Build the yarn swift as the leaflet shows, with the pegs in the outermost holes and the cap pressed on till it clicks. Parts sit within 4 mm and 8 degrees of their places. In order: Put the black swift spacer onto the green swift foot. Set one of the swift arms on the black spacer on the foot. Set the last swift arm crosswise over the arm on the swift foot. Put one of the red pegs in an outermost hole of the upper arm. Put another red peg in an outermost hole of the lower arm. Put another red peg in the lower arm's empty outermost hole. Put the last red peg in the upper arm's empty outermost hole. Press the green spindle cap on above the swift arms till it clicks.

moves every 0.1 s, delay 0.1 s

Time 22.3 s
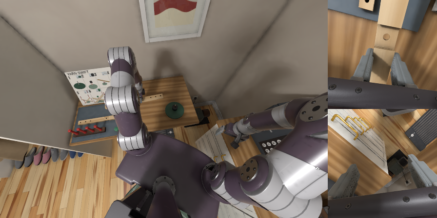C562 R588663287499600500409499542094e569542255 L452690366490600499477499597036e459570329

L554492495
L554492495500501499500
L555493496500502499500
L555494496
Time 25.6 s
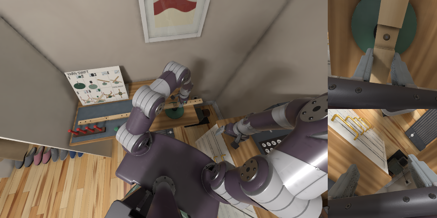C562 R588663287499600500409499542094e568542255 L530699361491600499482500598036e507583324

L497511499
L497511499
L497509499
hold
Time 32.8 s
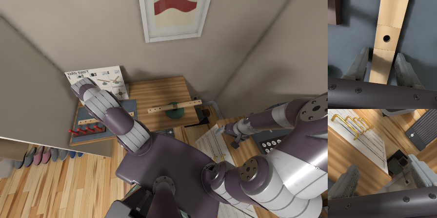C562 R588663287499600500409499542094e569542255 L387718340493600499483500599051e411598316

L500500499501500500460
hold
hold
hold
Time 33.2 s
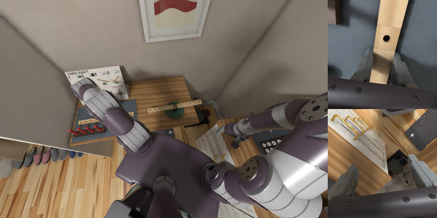C562 R588663287499600500409499542094e569542255 L387718340493600500483499599036e412597316

L500492499
L502483500500499500500
L508473504500498500500
L517467509500495500500
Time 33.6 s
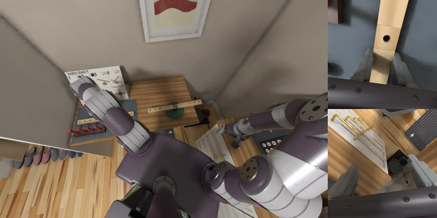C562 R588663287499600500409499542094e569542255 L387715340493600500482499598036e413594315

L527465515500491500500
L536468520500488500500
L542472522499486501500
L545476521499485501500
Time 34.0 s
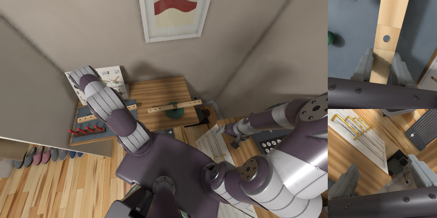C562 R588663287499600500409499542094e569542255 L397701347492600498470499595036e422582318

L547479519499484501500
L548481518499483501500
L551484517499482501500
L552486515500483501500
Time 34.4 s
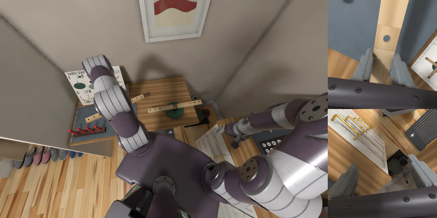C562 R588663287499600500409499542094e569542255 L414693355490599495451499587036e437574322

L553488513500483500500
L554489512499482500500
L554491510499481499500
L555493509500482499500
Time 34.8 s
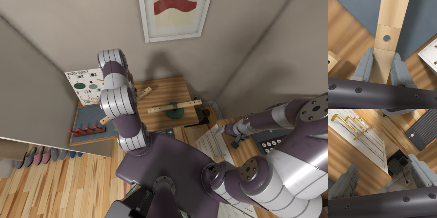C562 R588663287499600500409499542094e569542255 L438686363489599490427499568036e451570325

L555494507501482499500
L555495506501482499500
L556496505501482498500
L557498504502482498500
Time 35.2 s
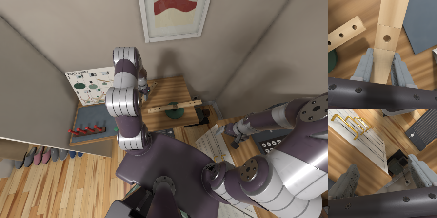C562 R588663287499600500409499542094e568542254 L461684367492599488411498545036e464569327

L557499502502482498500
L558500501502482498500
L558502500502483498500
L557504499502484499500
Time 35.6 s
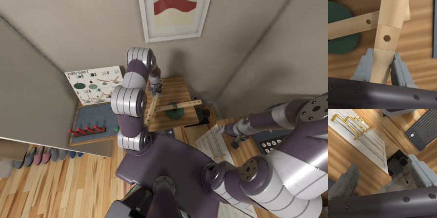C562 R588663287499600500409499542094e568542254 L485683369497599490402499519036e476570327

L556507498502484499500
L554511496502485499500
L546517495502487499500
L536520495501490499500
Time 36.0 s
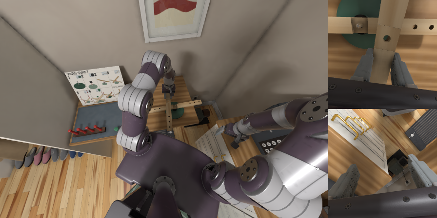C562 R588663287499600500409499542094e568542254 L509687369499600492400498495036e489574327

L522520496500493499500
L509517497500496499500
L501510497
hold
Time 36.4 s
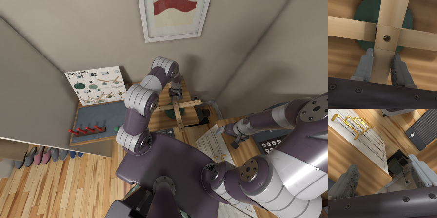C562 R587663287499600500409499542094e568542254 L519695368500600493401499483036e496581328

hold
hold
L499500499
L499502499500499500500
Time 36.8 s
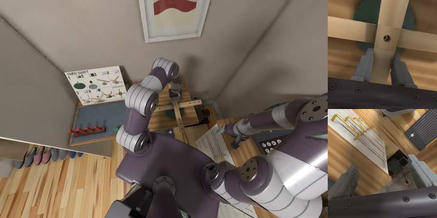C562 R588663287499600500409499542094e568542254 L519695368500600493401499483036e496582328

L499504500499499500500
L499505500499499500500
L499505500
L499505498
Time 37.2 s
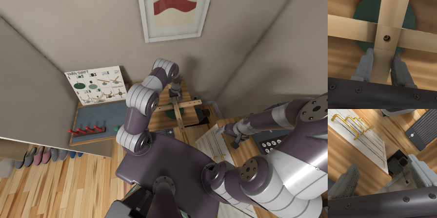C562 R588663287499600500409499542094e568542254 L519697368500600492402499482036e496584329

L499504498
L499505498
L498505499
L497504499
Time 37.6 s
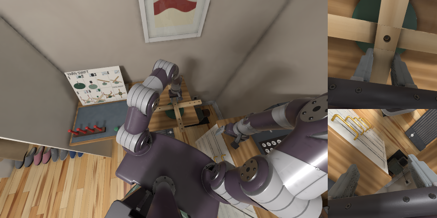C562 R588663287499600500409499542094e568542254 L519699369500600492402499482036e496585330

L497504500
L497505500500500500500
L497506500
L497506499
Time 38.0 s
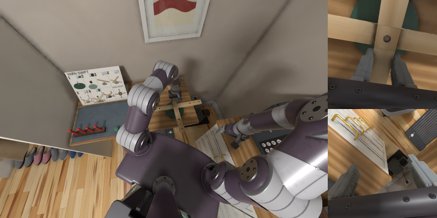C562 R587663287499600500409498542094e568542255 L518702369500600491402499481036e496587331

L498505499
L499505499
L499504498
hold
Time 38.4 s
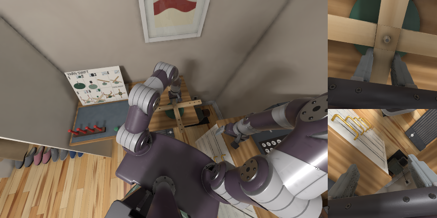C562 R588663287499600500409499542094e568542255 L519704369500600491402499481036e497589331

hold
L499500498501500500522
hold
hold
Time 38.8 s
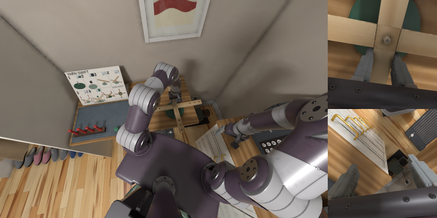C562 R588663287499600500409499542094e568542255 L519704369500600492402499481043e497589331

hold
L499500498
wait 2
L498492498
L496483497
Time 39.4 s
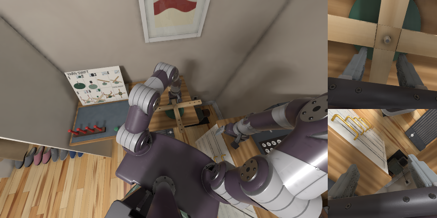C562 R588663287499600500409499542094e568542254 L519704369500600492402499482058e497589331

L487475494499500500500
L476473489498499500496
L463476484497497500500
L453480480496495499496
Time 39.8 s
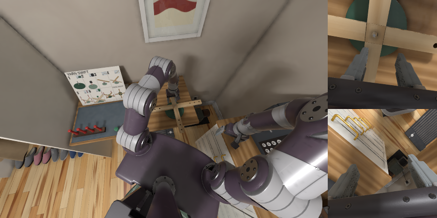C562 R588663287498600500409499542094e568542254 L512694366501600491402499480054e493581329

L449485478495492499500
L448488478494490499497
L448490478494489498500
L448490477493488498500
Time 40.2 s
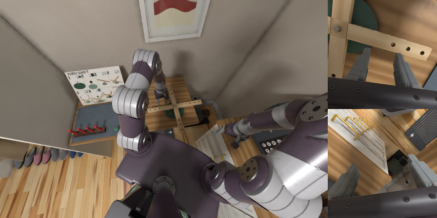C562 R588663287499600500409499542094e568542255 L491688358505599484405499469046e480571326

L447491476493487498500
L448492477494487498500
L447492477495486498500
L448492477496486499500
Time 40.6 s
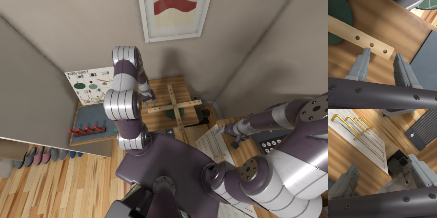C562 R588663287499600500409498542094e568542255 L470684349513597478413500451046e464566323

L448493478497486500500
L447493478499486500500
L446494478501485501500
L446494478502485503500
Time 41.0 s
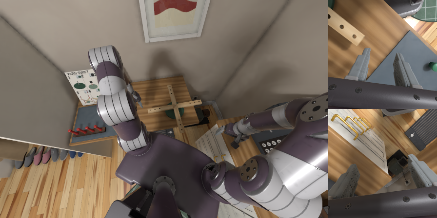C562 R588663287499600500409499542094e569542255 L448680340519596479425501434046e449563317

L446495479502486505500
L445496479503486506500
L445497479504486507500
L444497478505486508500
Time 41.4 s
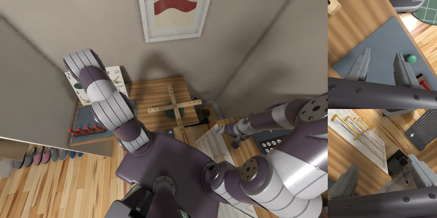C562 R588663287499600500409499542094e569542255 L426678332517598488441500419046e437561308

L444498478505486509500
L444499478504487510500
L443501478503487510500
L445504479503487509500
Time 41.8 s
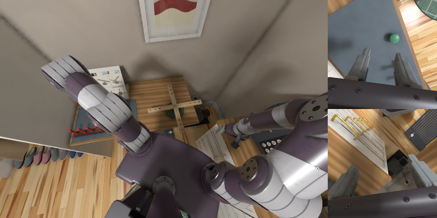C562 R588663287499600500409499542094e569542255 L403677324507600498458501409046e428560299

L445507478503487509500
L447511478502488508500
L455518481501490506500
L464522485500492504500
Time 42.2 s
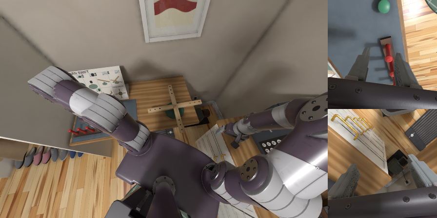C562 R588663287499600500409499542094e569542255 L381680316496600502475501403046e418564293

L478522490500495502500
L490518495500497502500
L497511498
hold
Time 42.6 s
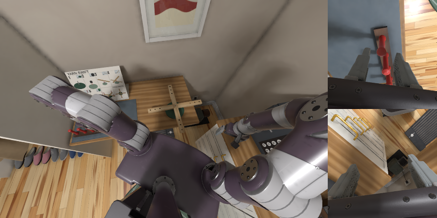C562 R588663287499600500409499542094e569542255 L374688313494600501481500402046e411573292

L500501498500500500500
hold
L499500498
L499501498500500500496
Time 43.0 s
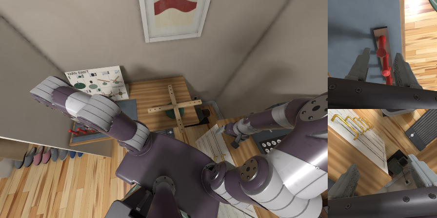C562 R588663287499600500409499542094e569542255 L374689313493600501482500402046e410573292

L498505499
L498510499500500500494
L497516499
L497520499
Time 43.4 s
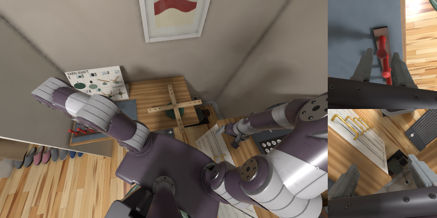C562 R588663287499600500409499542094e569542255 L373692313493600501482499402036e409575293

L497522499
L498520499
L499515499
L500511498
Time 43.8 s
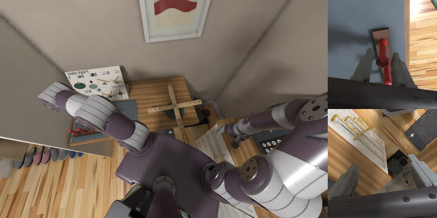C562 R588663287499600500409499542094e569542255 L372700314493600501482499402036e406582294

L499506498
hold
hold
L500500498501500500464
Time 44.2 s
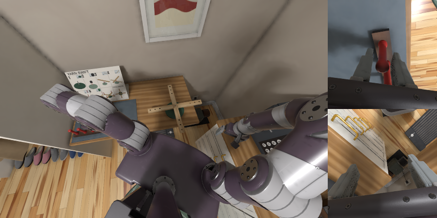C562 R588663287499600500409499542094e569542255 L372702314493600501482499402036e405584295

hold
hold
hold
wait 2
L500493498
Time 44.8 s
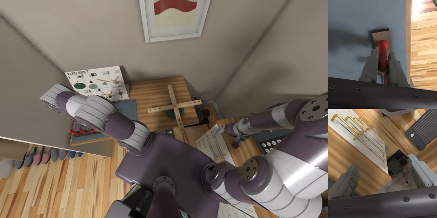C562 R588663287499600500409499542094e569542255 L372702314493600501482500402021e405584295

L500485498
L503476500
L508471503
L518467510e527473513
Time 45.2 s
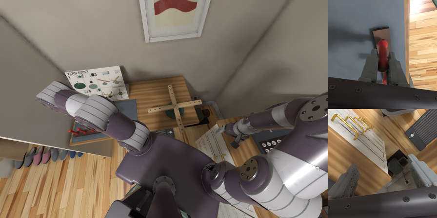C562 R588663287499600500409499542094e569542255 L372698314493600501482500402021e408579294

L528465516500501499500e534471515
L538466519e539471517
L543470521500501499500
L546474521501501499500
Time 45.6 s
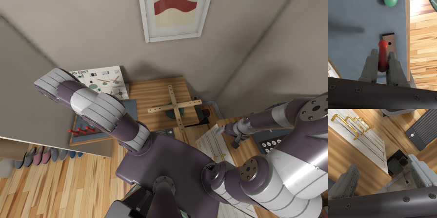C562 R588663287499600500409499542094e569542255 L383682320492600501481500402021e419566295

L548477519
L550479518501501499500
L551481517
L552483515500501498500
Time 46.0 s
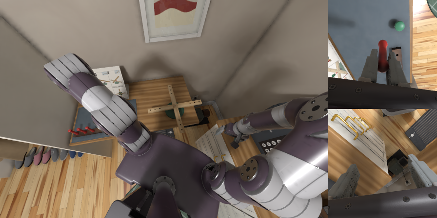C562 R588663287499600500409499542094e569542255 L403671330491600502480500402021e435556297

L554485513500502498500
L555487510
L555488508501501498500
L556489506501501498500
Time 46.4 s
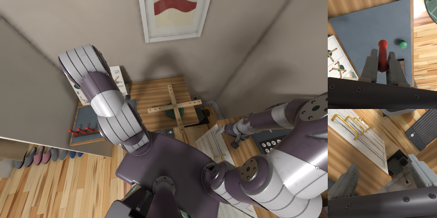C562 R588663287499600500409499542094e569542255 L426664336491600501478499403021e449550295

Re508507514 L556491503e525493512
Re508508514 L557493500501502498500e524493516
L558495498
L557497495500501498500
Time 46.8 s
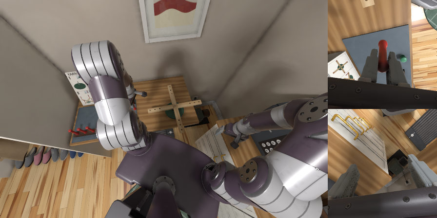C562 R588664287499600500409499542094e568543255 L446661338491600502477500403021e460545293

L558498492500501498500
L557500489
L557502486500501497500
L556504483500502497500
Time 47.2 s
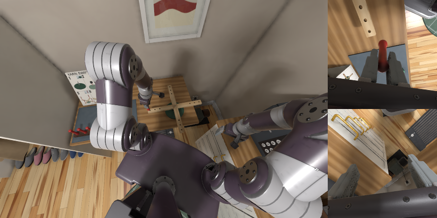C562 R588664287499600500409499542094e568543255 L474660336491600503474500403021e469544290

L556506480
L554508477499501498500
L553511475499501498500
L551513473
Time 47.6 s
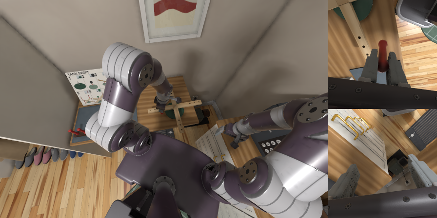C562 R588664287499600500409499542094e568543255 L494662330492600504473501404021e478546289

L550516470499501498500
L548520467
L544524467499501498500
L535527471499501498500
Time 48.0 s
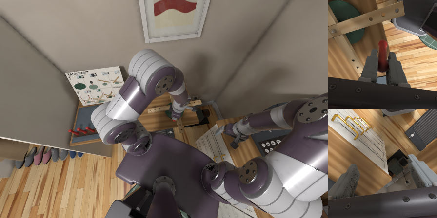C562 R588664287499600500409499542094e568543255 L517669318492600503471501404021e491550289

L527529476
L516526484
L506520491
L501511496
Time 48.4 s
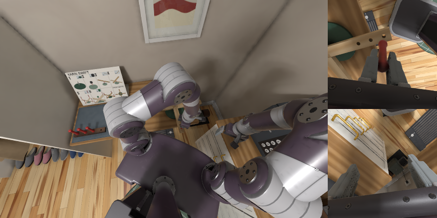C562 R588664287499600500409499542094e568543255 L529680309493600503470500405021e503559288

hold
hold
hold
L498505499
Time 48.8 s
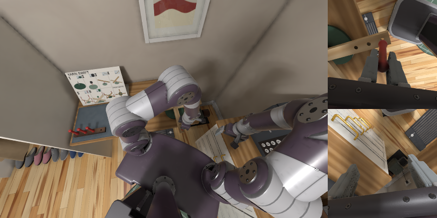C562 R588664287499600500409499542094e568543255 L530682308494600502470500405021e505560289

L497510499
L497512500
L498510500
L498507498501500501500
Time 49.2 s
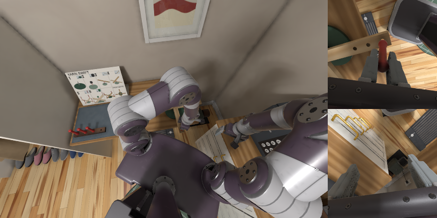C562 R588664287499600500409499542094e568543255 L529685308494600502470500405021e506563290

L499505496
L499505497
L499505498
L499506499
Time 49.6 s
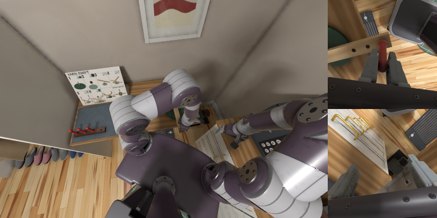C562 R588664287499600500409499542094e568543255 L529688308493600503470500405021e508565290

L499506499
L498504498
L498502498
hold
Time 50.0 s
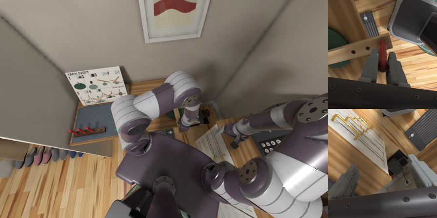C562 R588664287499600500409499542094e568543255 L529690308493600503470500405021e508566291

L498501498500500500500
hold
hold
hold
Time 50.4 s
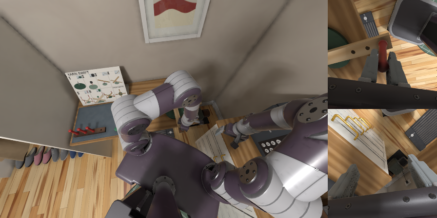C562 R588664287499600500409499542094e568543255 L529690308493600502470500405021e508566291

hold
hold
hold
L498501498
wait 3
L499501498500500500523
hold
hold
